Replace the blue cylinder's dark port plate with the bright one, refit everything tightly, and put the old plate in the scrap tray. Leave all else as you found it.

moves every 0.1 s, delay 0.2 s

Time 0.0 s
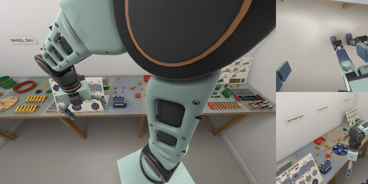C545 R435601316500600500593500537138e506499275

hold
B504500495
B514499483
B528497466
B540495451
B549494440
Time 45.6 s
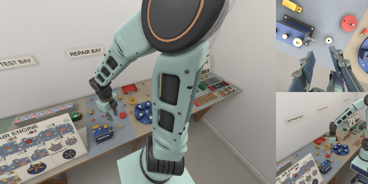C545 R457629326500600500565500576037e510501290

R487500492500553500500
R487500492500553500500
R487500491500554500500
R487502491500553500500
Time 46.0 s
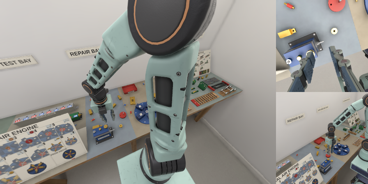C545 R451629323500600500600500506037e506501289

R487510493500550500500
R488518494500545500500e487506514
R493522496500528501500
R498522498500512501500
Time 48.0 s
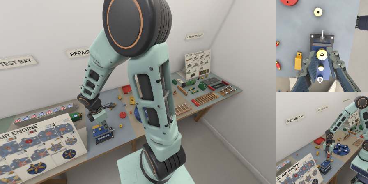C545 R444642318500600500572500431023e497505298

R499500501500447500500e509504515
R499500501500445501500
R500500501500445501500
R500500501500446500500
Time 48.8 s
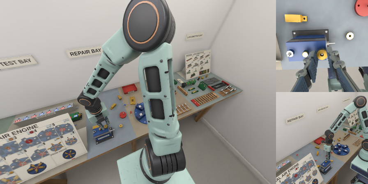C545 R443642318500600500569500573023e504509309

R500500500500447500500e513513523
R500500500500446500500
R500500500499446500500
R500500500499446500500
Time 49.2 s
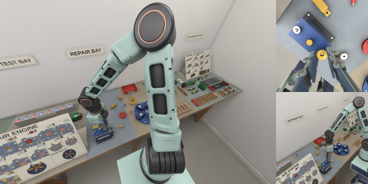C545 R443642318500600500494500600023e510514318

R500499500500446500500
R500499500500447500500e512520525
R500499500499447500500
R500499501499446500500
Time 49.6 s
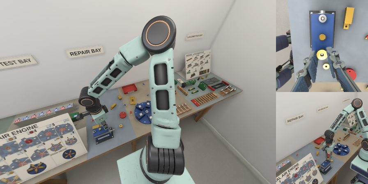C545 R444642318500600501423500564023e515522328

R500499500500446500500
R500499500500446500500e508523519
R500499500500446500500
R500499500500447500500
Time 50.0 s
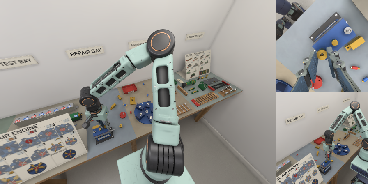C545 R444642318500600500401500488023e519531337

R500499500500446500500e506523516
R500499500500446500500
R500499500499446500500
R500499500499450500500
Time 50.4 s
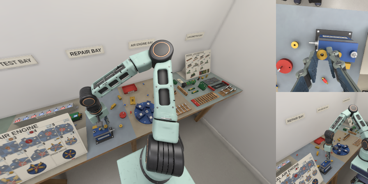C545 R443642318500600501440501420023e521541344

R500499500500468501500
hold
hold
hold
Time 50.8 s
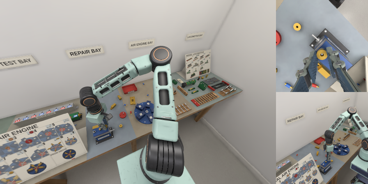C545 R443642318500600501485500401023e522546347

R499499500500500500500
R499499500500501500510
R500499500500508500500e500500500
R501499500499518500500
R500498500499534500500
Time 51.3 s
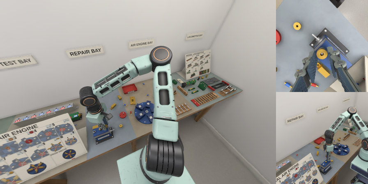C545 R443641318500600501480501402033e522545347

R500498500500547499500e496480489
R500499499500551499500
R500500500500553500500
R501500500500554500500e496479485
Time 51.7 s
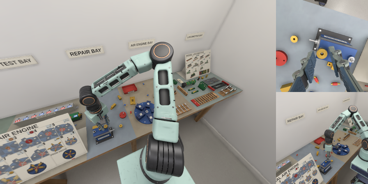C545 R443641318500600500426500432033e521538342

R500500499500554500500
R500500500500553500500
R500500500500553500500e493479481
R500500500500552500500
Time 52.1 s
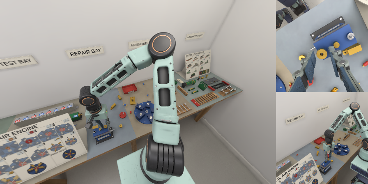C545 R443641318500600500400500498033e519531337

R500500500500554500500
R500500500500553500500e490481479
R500500500500553500500
R500500500499553500500
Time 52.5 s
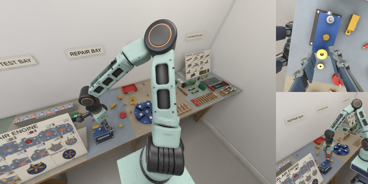C545 R443641318500600500436500577033e514519326

R500499500500553500500e490485479
R500499500500553500500
R500500500500553500500
R500500500500553500500
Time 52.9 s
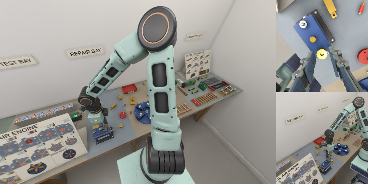C545 R444641318500600500501500600033e510514319

R500500500500553500500
R500500500499553500500e491493484
R500500500499553500500
R500500500500553500500
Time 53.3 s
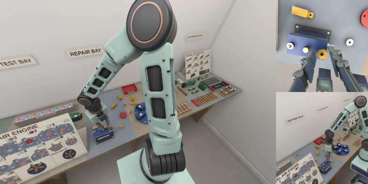C545 R443641318500600500580500561033e504508307

R500500500500553500500
R500500500500552499500e493497489
R500500500500553499500
R500501500500554500500
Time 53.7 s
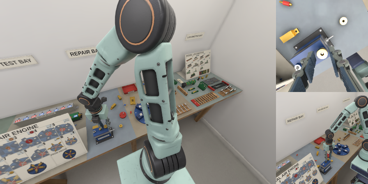C545 R443641318500600500599500485033e500506301

R500501500500550500500
R500501500500534500500
R500502500500515500485
R500501500500498500500
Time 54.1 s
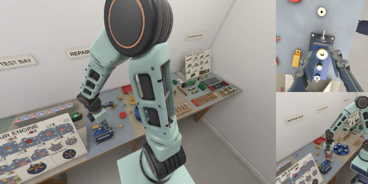C545 R443641318500600500567500426033e497505297

R500500500500483500500
R500500500500466500500e506502509
R500500500500452500500
R500500500500447501491
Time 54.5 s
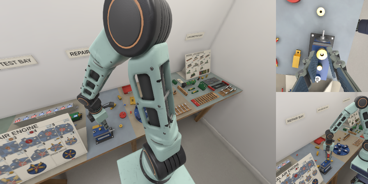C545 R444641318500600500582500443023e498505299

R500500500500446501500
R500500500500446500500e509505516
R500500500500446500500
R500500500500446500500
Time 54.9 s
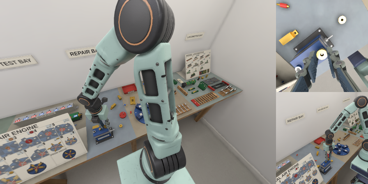C545 R444641318500600500600500510023e500506302

R499500500500446500500e510507519
R499500500500446500500
R499499500499447500500
R499499500499446500500e513512522
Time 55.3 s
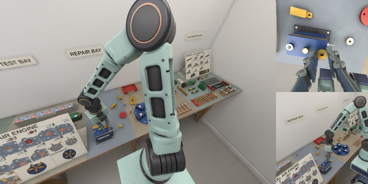C545 R443642318500600500552500585023e506510311

R500499500500446501500
R499499500500446501500e514515524
R499499500499446500500
R499499500499447500500
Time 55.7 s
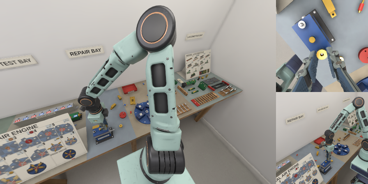C545 R444641318500600501474500597023e511516321

R499499500500446500500
R499499500500447501500e511521523
R500499500499445501500
R500499500499446500500
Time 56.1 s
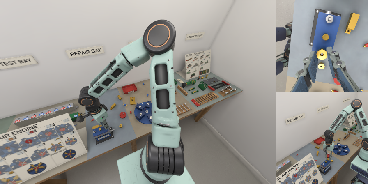C545 R444641318501600501417500556023e514521328

R500499500500446500500e508523519
R500499500500446500500
R500499500500446500500
R500499500500446501500e506523515
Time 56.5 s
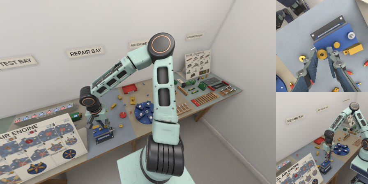C545 R443641318501600500405501468023e519534339

R500499500500445501500
R500499500499446500500
R500499500499451500500e504521512
R500499500500469501500
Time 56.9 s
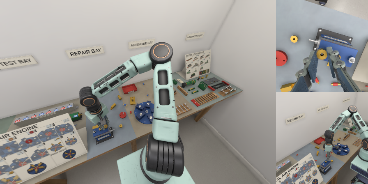C545 R443641318500600500458501409023e521543345

R500499500500489501500
hold
hold
R500498500500508500510
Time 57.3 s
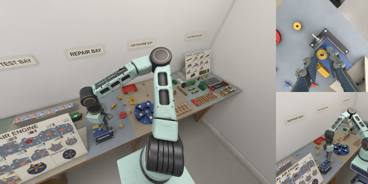C545 R443642318500600500485500401023e522547347

R500498500500519500500
R500498500499534500500
R500499500499547500500e498484490
R500499500500552500500
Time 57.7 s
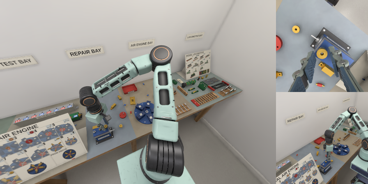C545 R443641318500600501465500406033e522545346

R501499499500553500500
R501500499500553500500e495479485
R500500500500554500500
R500500500499553500500
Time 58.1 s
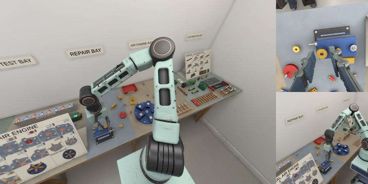C545 R443641318500600501405500468033e520533339

R500500500499553500500e493479482
R500500500500552499500
R500500500500552499500e491480480
R500499500500554500500
